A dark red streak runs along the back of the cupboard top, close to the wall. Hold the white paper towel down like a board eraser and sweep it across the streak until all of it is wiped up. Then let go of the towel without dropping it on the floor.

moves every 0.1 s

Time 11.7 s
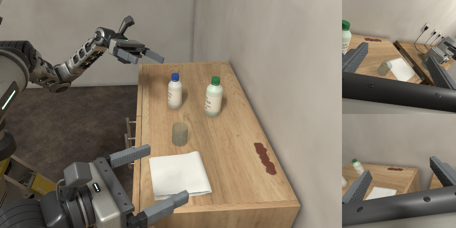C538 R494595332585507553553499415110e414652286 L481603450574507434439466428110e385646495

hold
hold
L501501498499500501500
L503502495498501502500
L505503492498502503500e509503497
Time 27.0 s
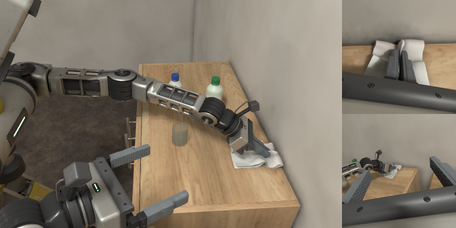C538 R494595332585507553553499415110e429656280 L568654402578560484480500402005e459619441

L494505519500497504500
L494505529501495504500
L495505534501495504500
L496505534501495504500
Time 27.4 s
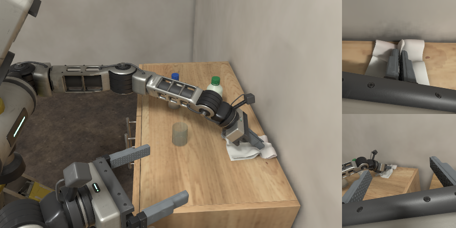C538 R494595332585507553553499415110e429656280 L566654413577563488485500401005e459618450

L497505529501495503500
L498505520
L500505504
L502505489500501501500
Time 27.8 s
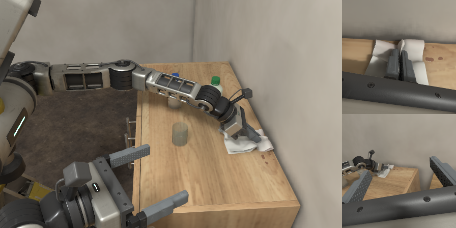C538 R494595332585507553553499415110e429656280 L565654418576564491488500401005e458618454

L503505472500504499500
L503505459500507498500
L503504455499507497500
L503504455498507496500
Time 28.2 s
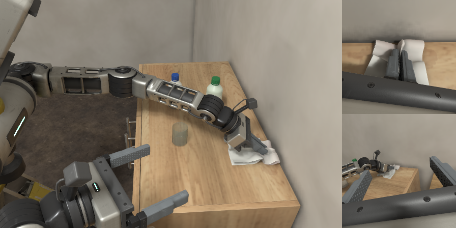C538 R494595332585507553553499415110e429656280 L567654403578561484480500402005e459619445

L503504455498507494500
L502504456498506494500
L502504463499505495500
L501504472499504497500
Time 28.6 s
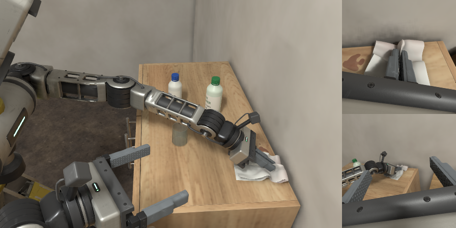C538 R494595332585507553553499415110e429656280 L568654388581554478473501404005e459621434

L500504483
L499504492499501500500
L499504496
hold
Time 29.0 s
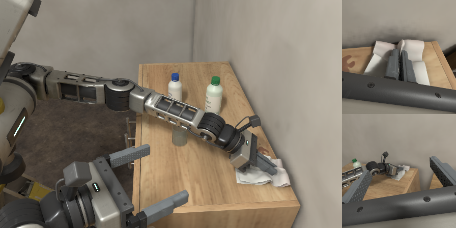C538 R494595332585507553553499415110e429656280 L568654385582552476472500404005e459621431

hold
hold
L500504502500500501500
L501505509500499502500
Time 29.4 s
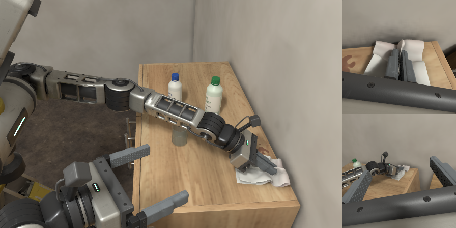C538 R494595332585507553553499415110e429656280 L568654386582553476472500404005e459621431

L502505519501497504500
L502505530502496506500
L500506535502495506500
L498506535501495506500
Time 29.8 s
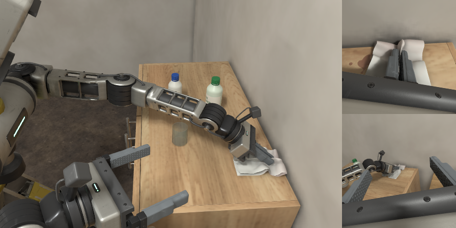C538 R494595332585507553553499415110e429656280 L568654396579558481477500403005e459620436

L497506535502495506500
L497506535502495506500
L497506535501494505500
L498506535501494504500
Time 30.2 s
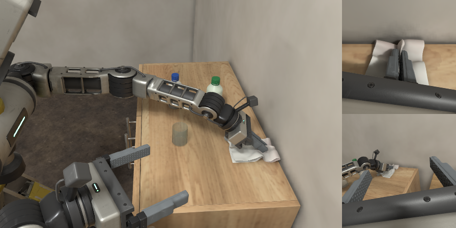C538 R494595332585507553553499415110e429657280 L567654409577562486483499401005e459619445

L498506531502495503500
L498506525501496503500
L499506512
L500506499501500501500
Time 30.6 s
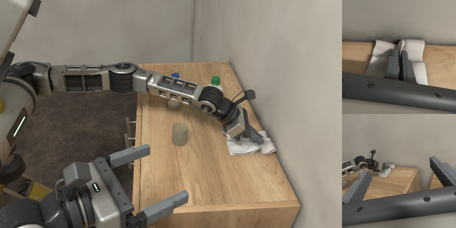C538 R494595332585507553553499415110e429657280 L567654416576564490487499401005e459619451

L501506487501502500500
L502505476500504500500
L502505469499504499500
L502505469499504498500
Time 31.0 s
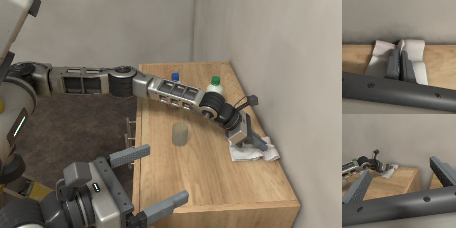C538 R494595332585507553553499415110e429656280 L568654408577562487483500401005e459619445

L501505474499504498500
L501505478499504499500
L499505489
L497505501500500502500
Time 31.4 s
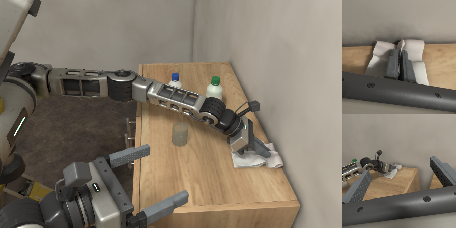C538 R494595332585507553553499415110e429656280 L568654402578560484479500402005e459619440

L495505513500498503500
L494505524501496504500
L495505530501495504500
L496506531501495504500
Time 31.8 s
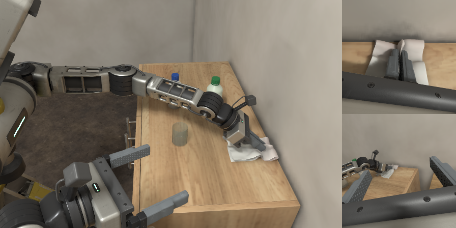C538 R494595332585507553553499415110e429656280 L566654410577563487484500401005e459619448

L497506527501496503500
L498506522501497503500
L500506509501498502500
L502506494501500501500
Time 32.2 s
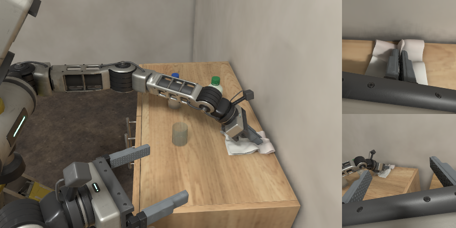C538 R494595332585507553553499415110e429656280 L566654416576564490487500401005e458618452

L503505479500503499500
L504505464499506498500
L503505464499505498500
L502505471499504498500
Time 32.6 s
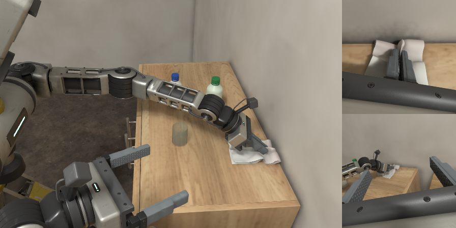C538 R494595332585507553553499415110e429656280 L567654405578561485481500402005e459619444

L501505488
L500505504500500502500
L499505520501497504500
L499505535501494504500
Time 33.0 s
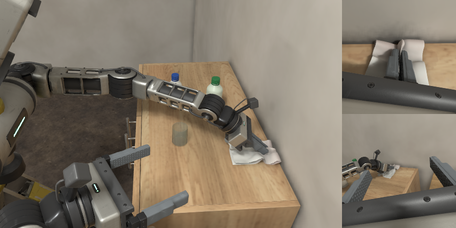C538 R494595332585507553553499415110e429656280 L567654408577562486482500402005e459619444

L498505538501494504500
L498506529501496503500
L499506513
L499505497500500501500
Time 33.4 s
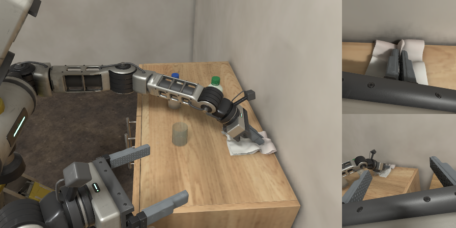C538 R494595332585507553553499415110e429656280 L567654416576564489487500401005e459619451

L499506481500502500500
L500506467500505499500
L501505460500506498500
L502505459499506497500
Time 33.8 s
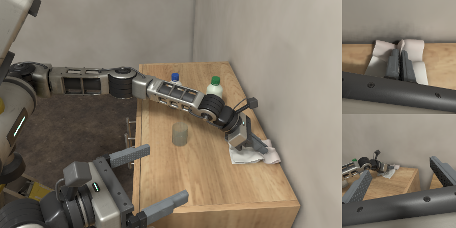C538 R494595333585507553553499415110e429656280 L567654404578561485481501402005e459619444

L502505459498506496500
L502505459498506495500
L501504464498505495500
L501504472499504497500
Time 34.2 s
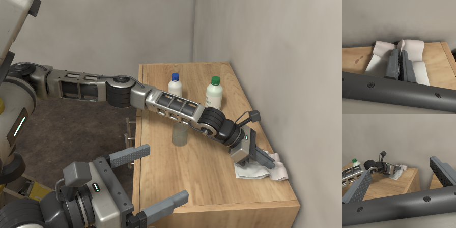C538 R494595332585507553553499415110e429656280 L568654390581554478474500403005e459621434

L500504483499503498500
hold
hold
hold
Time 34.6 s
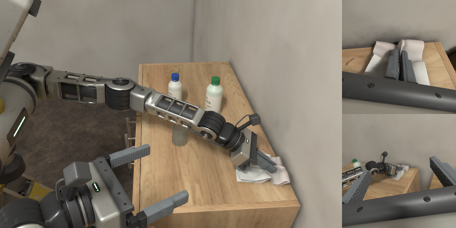C538 R494595332585507553553499415110e429656280 L568654387582553477472500404005e459621431

L500505499500500502500
L500505506500499503500
L500505515501498504500
L501505528501496505500
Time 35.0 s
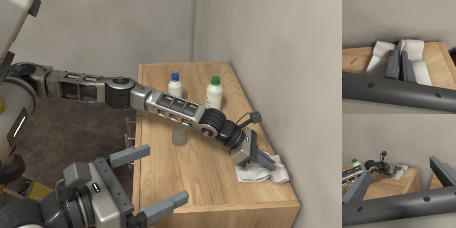C538 R494595332585507553553499415110e429656280 L568654391580556478474500403005e459621432

L500505537502495506500
L499506539502494506500
L498506539502494506500
L497506539501494506500
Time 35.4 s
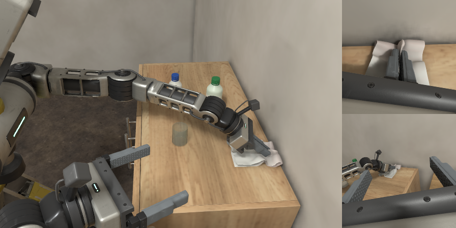C538 R494595332585507553553499415110e429656280 L568654405578561485481500402005e459620441

L497506538501494505500
L497506531501495504500
L498506521
L500505505
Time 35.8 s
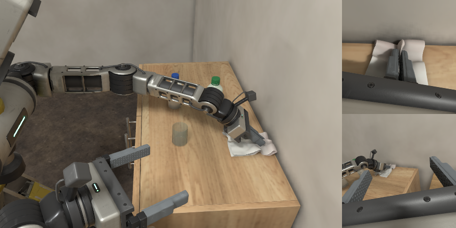C538 R494595332585507553553499415110e429656280 L567654415576564489486499401005e459619449

L501505490501501500500
L502505475500503499500
L502505466499505498500
L502505468499505498500
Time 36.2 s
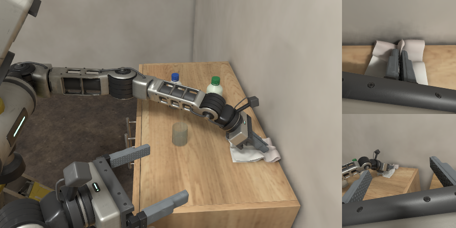C538 R494595332585507553553499415110e429656280 L568654406578561486482501402005e459619444

L501505480
L499505495
L498505509500499502500
L497505522500497504500
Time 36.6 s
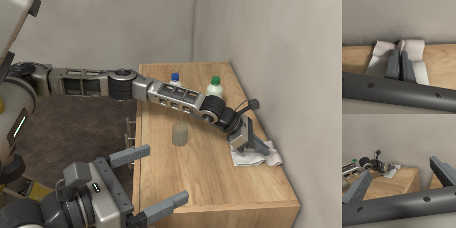C538 R494595332585507553553499415110e429656280 L568654405578561485481500402005e459619442

L497505531501495505500
L498505529501495504500
L498505518
L499505501501500501500
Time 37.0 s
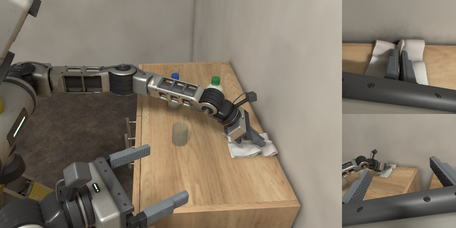C538 R494595332585507553553499415110e429656280 L567654414576564489485500401005e459619448

L499505485500502499500
L500505469499504498500
L501505458499506497500
L502505454499507496500
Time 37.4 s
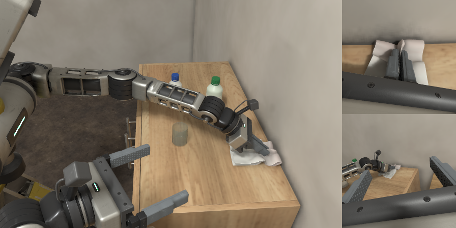C538 R494595332585507553553499415110e429656280 L568654402579560484480501402005e459619443

L502505456499507495500
L501504464498505496500
L501504474498504497500
L500504485
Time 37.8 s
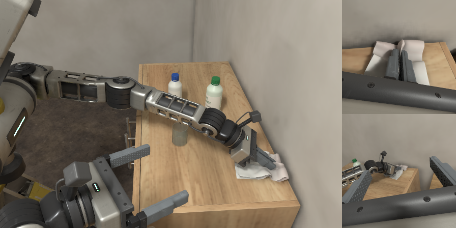C538 R494595332585507553553499415110e429656280 L569654390581554478474500404005e459621433

hold
hold
L494497498500500502500
L487493496501500504500
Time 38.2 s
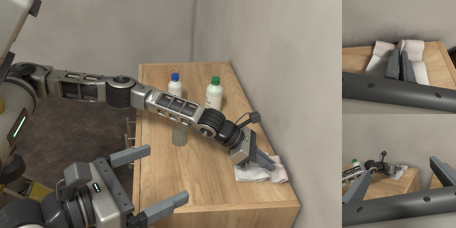C538 R494595332585507553553499415110e429656280 L567653389580556478473500404005e459621433

L474489494501499507500
L462488493502498509500
L456495493503498509500
L456505493502498509500
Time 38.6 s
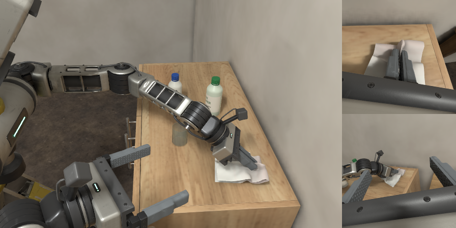C538 R494595332585507553553499415110e429656280 L551650386574565482476500403005e459616445

L466510495502498508500
L479509497501499506500
L490506498
hold
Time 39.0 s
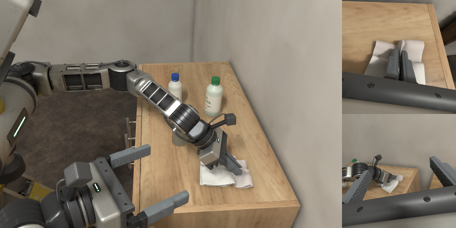C538 R494595332585507553553499415110e429656280 L543654385569570484477500403005e459616449

hold
hold
L500499500501500500540
L500498500501500500540
